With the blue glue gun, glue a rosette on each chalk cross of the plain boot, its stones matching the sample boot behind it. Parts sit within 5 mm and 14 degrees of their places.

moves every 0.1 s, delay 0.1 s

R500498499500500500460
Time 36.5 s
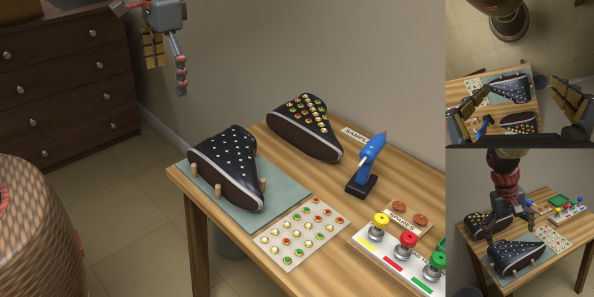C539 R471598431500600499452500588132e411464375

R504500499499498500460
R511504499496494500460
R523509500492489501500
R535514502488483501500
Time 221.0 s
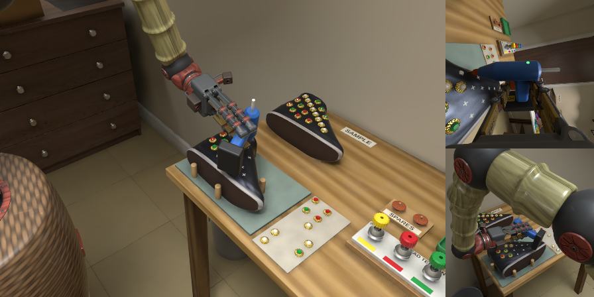C539 R512628423559523422503403474041e443520435

R500498498500500500490
R500498499500500500490
R499498499499500500490
hold
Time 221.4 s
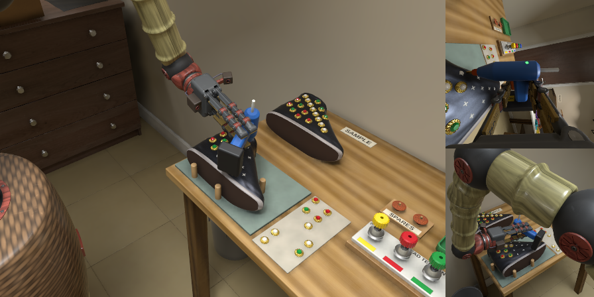C539 R512628423559522422502403474038e443520436

R499498498500500500500
R500498498501500500510
R500497498500500500505
R500495499
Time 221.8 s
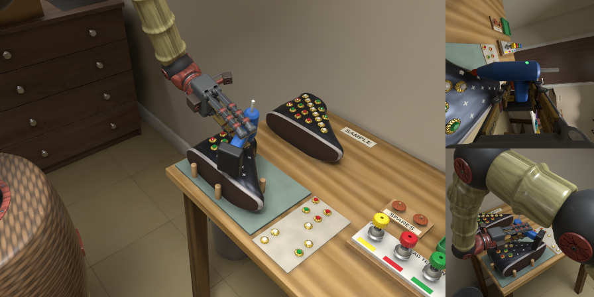C539 R512628423559523422502404474038e443520435

R500493499
R499491499
R499489499
R502486499501500499500
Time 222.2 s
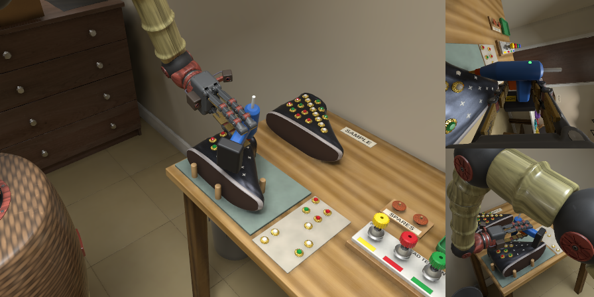C539 R512626423559522422502403474049e442518435

R516488499504501497500
R532492500509503494500
R549497501515504489500
R560500501520505485500
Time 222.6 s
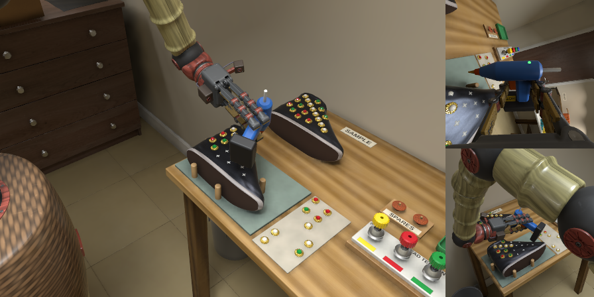C539 R525623423558527423492408461046e448517430

R562503500522506483500
R560505501524505482500
R556508502525505481500
R554509502525505481500
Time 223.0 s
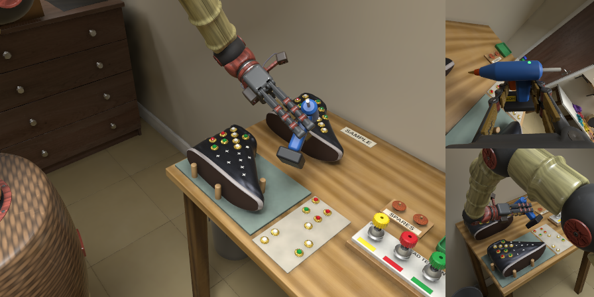C539 R552626424560537429464433435046e459522424

R554510502524505481500
R554511502524505482500
R552516501524505482500
R547523501523505483500
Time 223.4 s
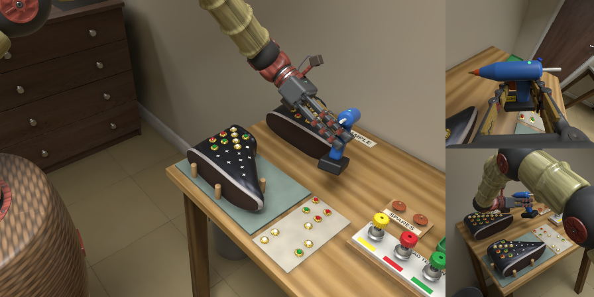C539 R575633424565544438444472422046e469531419

R535535501519504486500
R523542501514502489500
R510536500508501493500
R503524500504500497520
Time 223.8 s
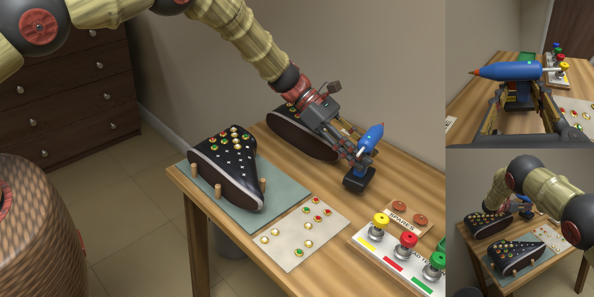C539 R587649425569545443437498422046e475547418

R499510500
hold
hold
hold
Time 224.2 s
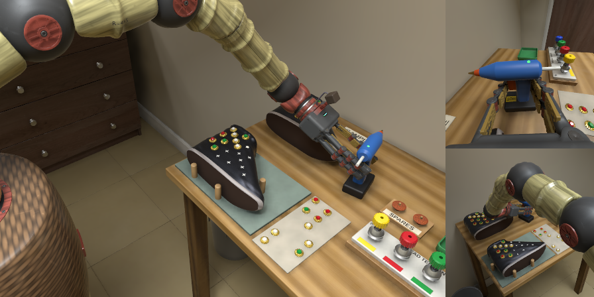C539 R587652425570545444438500422057e476549418

hold
hold
hold
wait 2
R493494503
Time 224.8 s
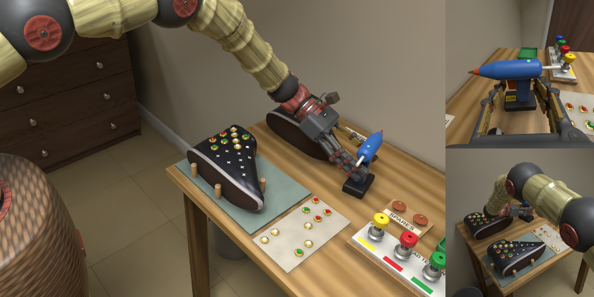C539 R587652425570545444438500422066e476549418

R486489509
R477483516
R472482518501501501460
R473485511504502503460
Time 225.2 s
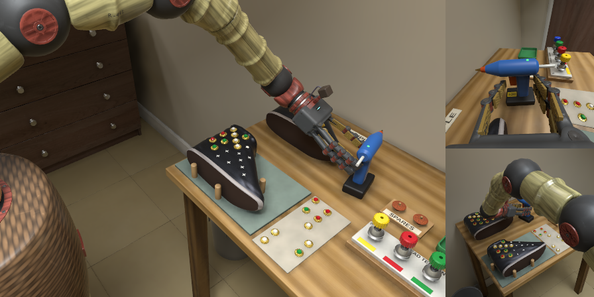C539 R580648431570546445438500422066e471542422

R478492500508503506460
R482500486512506510500
R483505476516508514500
R481507471519508517460
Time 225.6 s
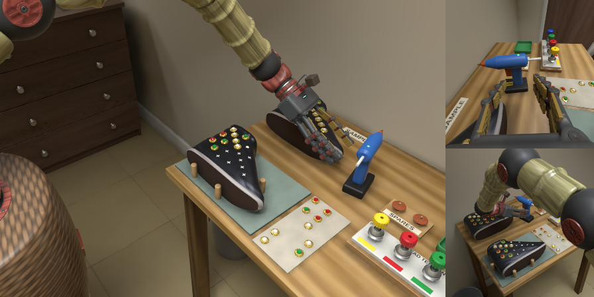C539 R571646429561560448433503426062e469529417

R479507469521509519500
R478507468522510519500
R479507469522510519500
R479509469522509519500
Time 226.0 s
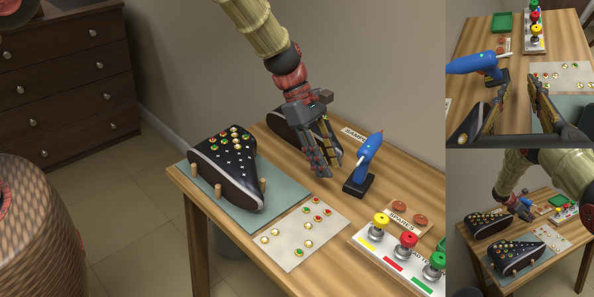C539 R561650417536586464422506437028e472515401

R480511470522509519500
R483516473520509517500
R486520478517507515500
R489520484512505511500
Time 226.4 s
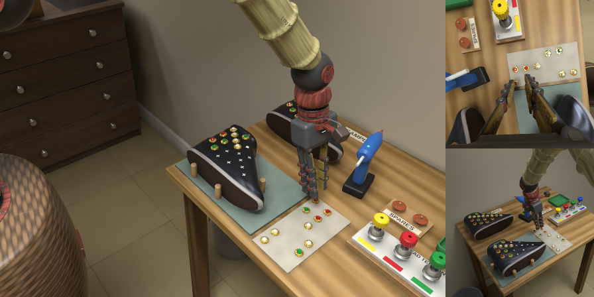C539 R553657406509599490414502449025e478513386

R494515491508503506500
R497509496504502503500
R498503498
R498500499
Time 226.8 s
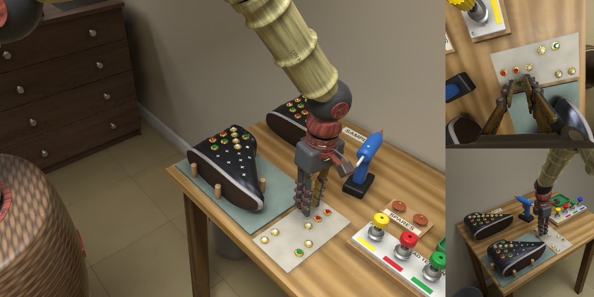C539 R551663402500600500412500453025e481517382

hold
hold
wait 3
R499499501
hold
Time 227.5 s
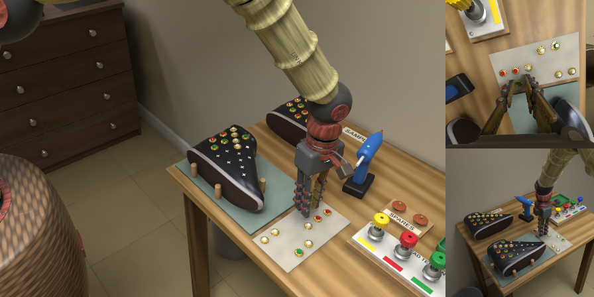C539 R550663402500600500412500453025e481517382

R499498500
hold
hold
R499502500
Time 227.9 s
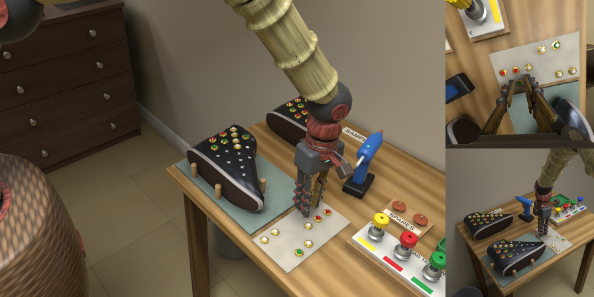C539 R550663402500600500412500453025e481517382

R500506500
R500506500
R500503499501500500490
R499501499
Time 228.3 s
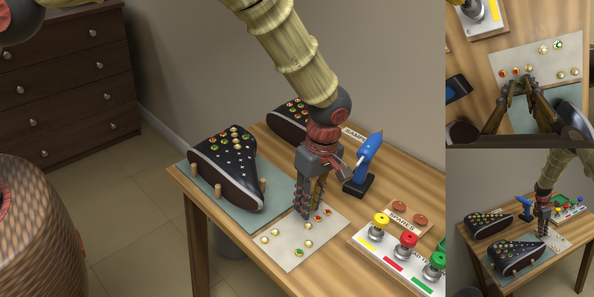C539 R551666403500600500412500453025e482519382

R498500499
hold
hold
hold
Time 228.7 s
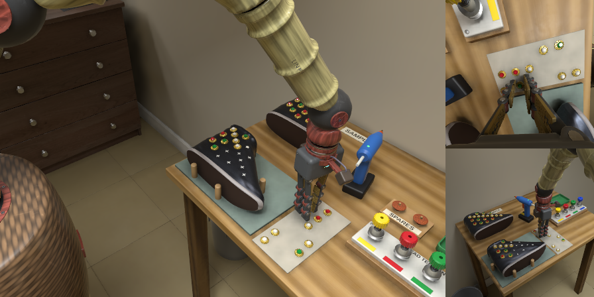C539 R551667402500600501412500453019e482519382

hold
hold
R498490501
R497479502500498500500
R493465507500493500500
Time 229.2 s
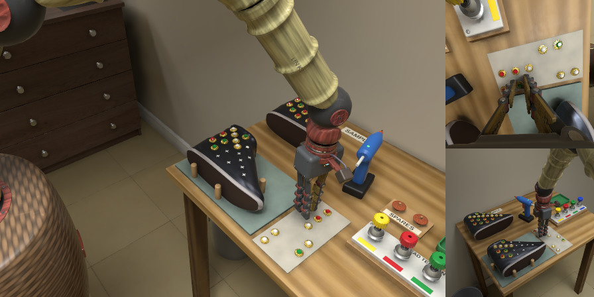C539 R550663403500600501412500452019e481516382

R488457513501486502500
R483454520502479503500
R478458525502474504500
R476466528503471504500
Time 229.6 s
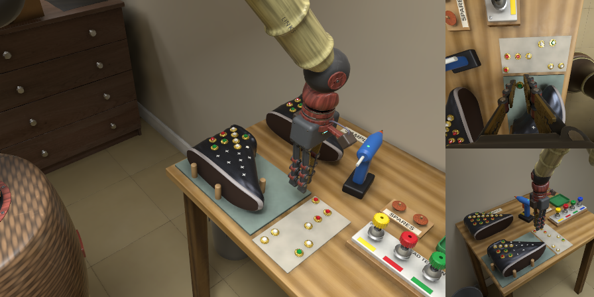C539 R543645411497600502430499429019e472504383

R475475530503471505500
R474485531503471505500
R473493531503471504500
R472497531503471504500
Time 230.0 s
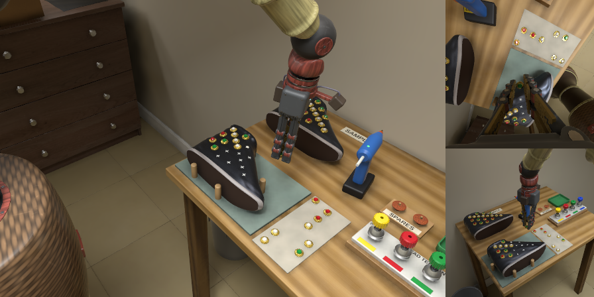C539 R533638424489599503467499406019e467500389

R472499531503472504500
R474502528503475504500
R477506524503479503500
R483509516503486502500
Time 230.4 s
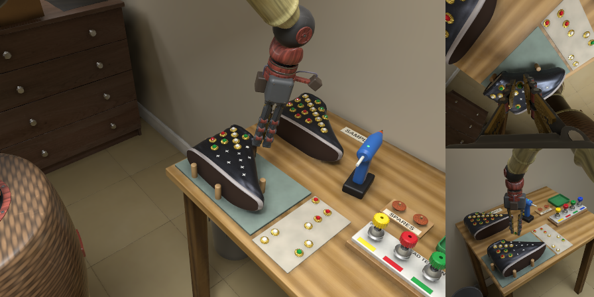C539 R522639437483598501505502400019e464501397

R489510509502492501500
R494508503
R498504500500499500500
hold
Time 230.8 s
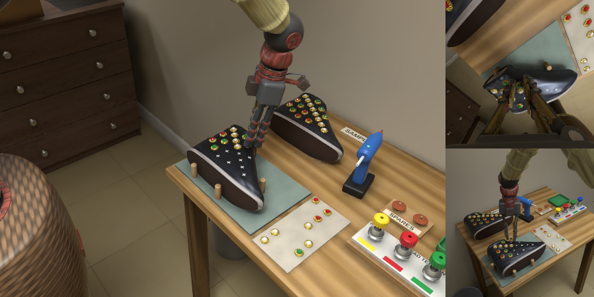C539 R519643440482598502512504401019e465503399

hold
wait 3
R500498497
hold
hold
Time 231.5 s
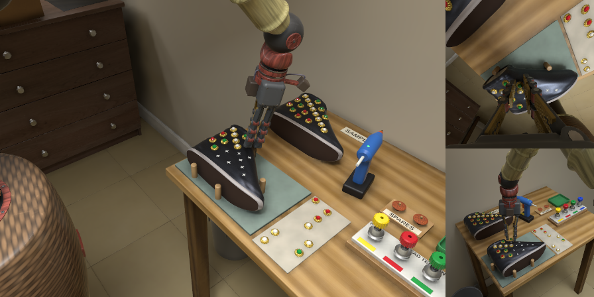C539 R519643440482598501512504401019e465503399

hold
R498501499
R497505498
R498506498
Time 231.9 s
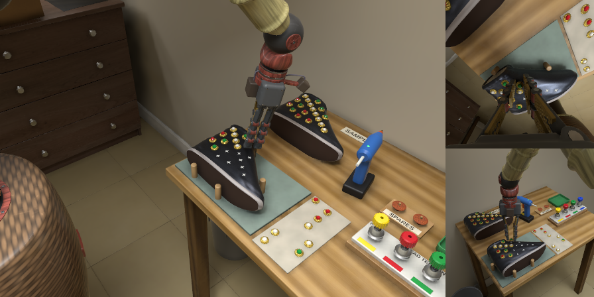C539 R519644439482598501512504401019e465504399

R499503499501500500510
R499501499500500500505
hold
R499499499
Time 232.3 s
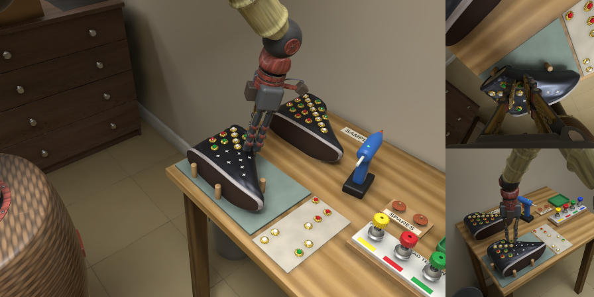C539 R518646439481598501512503401023e465505400

hold
hold
hold
hold
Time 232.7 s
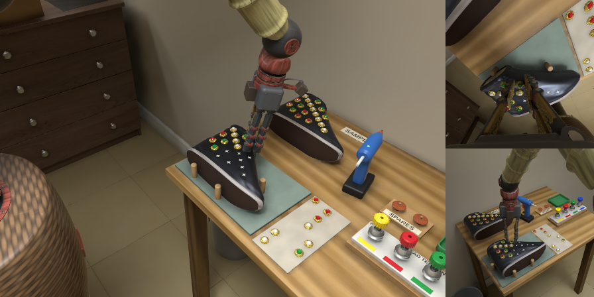C539 R518646440482598501512503401024e465505400

R502489498
R505479498500501499540
R510477499500503496540
R515482498498505492540
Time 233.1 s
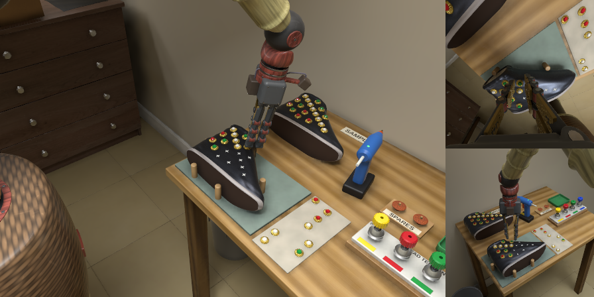C539 R521640439484599501510503401024e463501398

R525490498495508485540
R533496499493511480540
R537500499493513477539
R540500500493514474500
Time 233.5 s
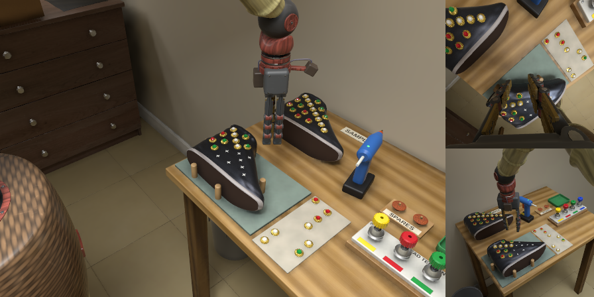C539 R534638439510599492494493400050e460500401

R540499499492515473500
R540499499492515473500
R541499499492515472500
R542499499492514472500
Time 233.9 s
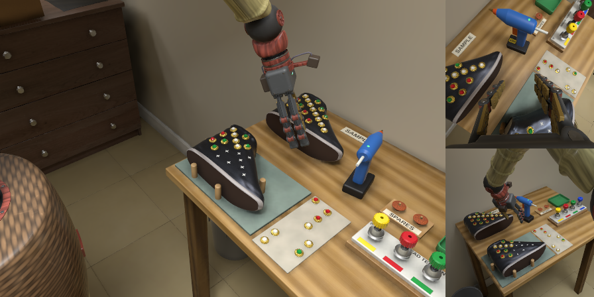C539 R552638438543586474468488406072e460507409

R541501498492514472500
R540504495492515472500
R536509491493513474500
R531513488493511477500
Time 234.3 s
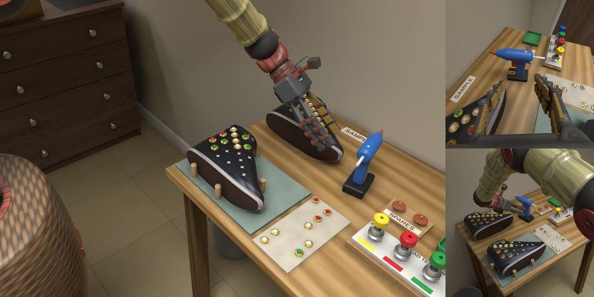C539 R570640437565561454446494416072e465527418

R522513488495509483500
R513510490497506488500
R506504493
hold
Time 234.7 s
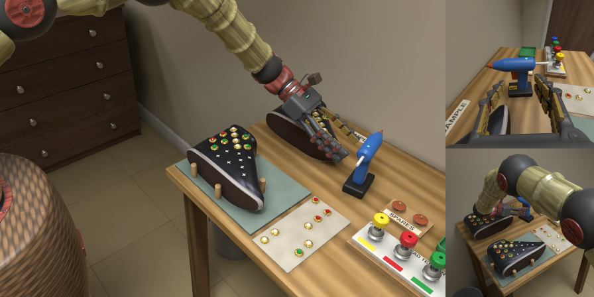C539 R577645433569546445438500422072e468542422

Re507504506
Re506504507
Re506505506
Re506505505
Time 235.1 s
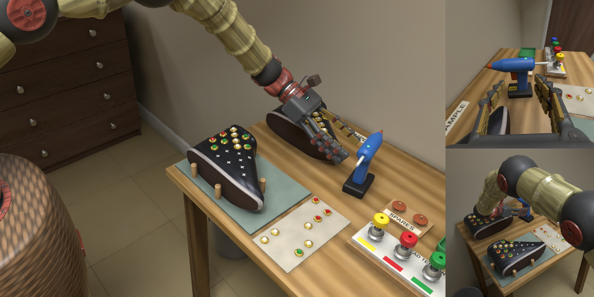C539 R577645433570546445438500422072e469542422

hold
R500499497
R504502493500499499500
R510507488500498499500
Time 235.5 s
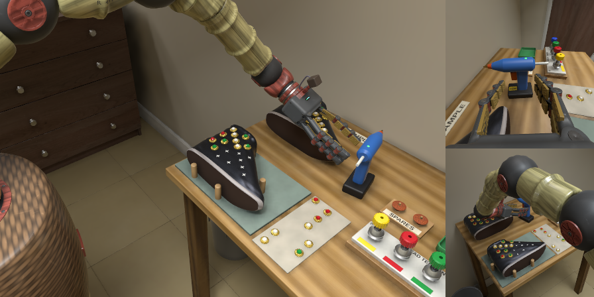C539 R578646432570545445438500421072e469542421

R516510484500497500500
R518510483500498500471
R516509485
R512506489
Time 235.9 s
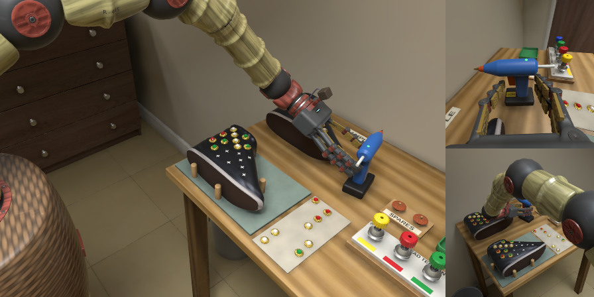C539 R585651426571545447440500420072e474547417

R506502493
hold
hold
hold
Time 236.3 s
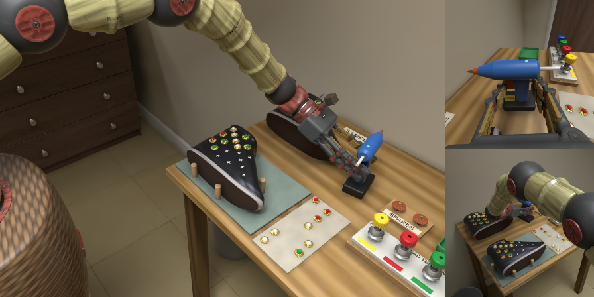C539 R587652425572545447440500420048e475548417

hold
hold
R498490498499499501500
R496480498497499502500
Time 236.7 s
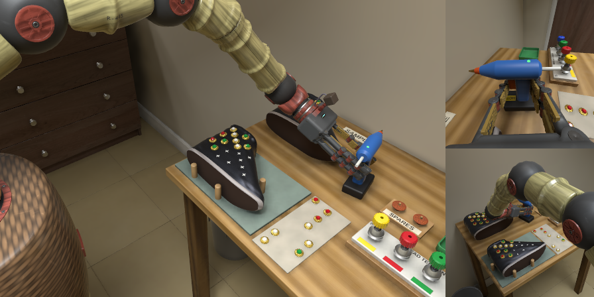C539 R586652424571545447441498419046e474547416

R490463498495499504500
R481455497491498507500
R468456495485497510500
R456465493480496513500
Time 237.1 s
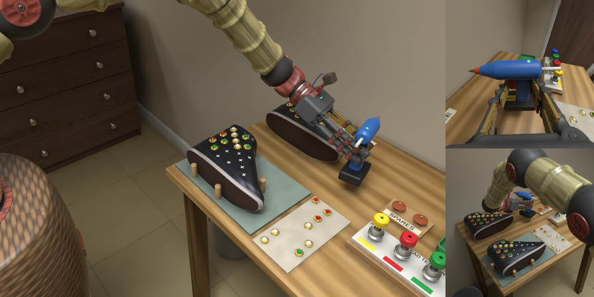C539 R578635424569545443445481418046e469531416

R449476493478496515500
R446483493477496516500
R443487492476496517500
R443487492476496517500
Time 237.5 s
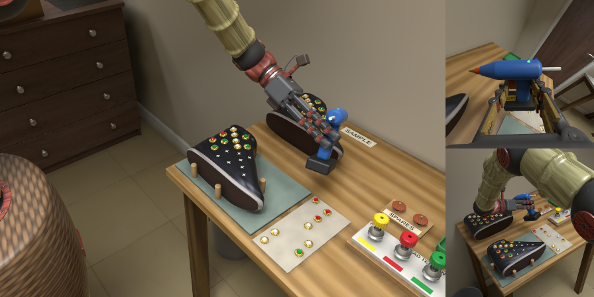C539 R555628421563540434460444428046e459520420

R442488491476496517500
R441489491476495517500
R439492491477495516500
R438496491478496515500
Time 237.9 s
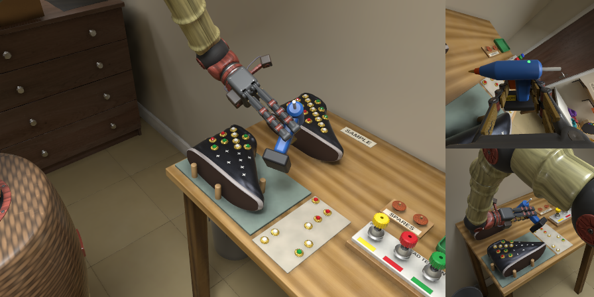C539 R530624419560532427484415450046e449514425

R443500492480497513500
R452503493484498511500
R465504495489499508500
R478503496493499505500
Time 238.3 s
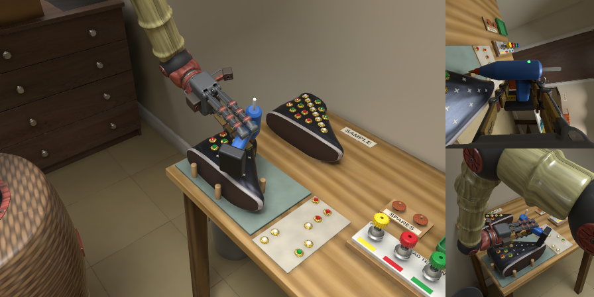C539 R509625417559524423500404471046e441515431

R489502497
R496502498
Re507504509
hold
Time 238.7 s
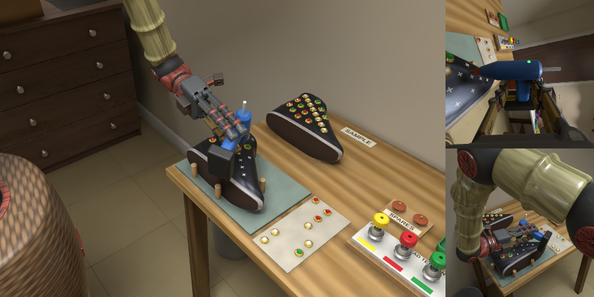C539 R506626416559523422502404473046e440516432

hold
R499498498499500500500
hold
R500499498
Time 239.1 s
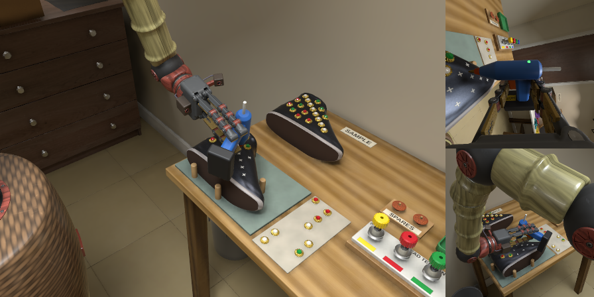C539 R506626417559523422502404474046e440516432

R499502497
R498504495
R499502496
Re504501505
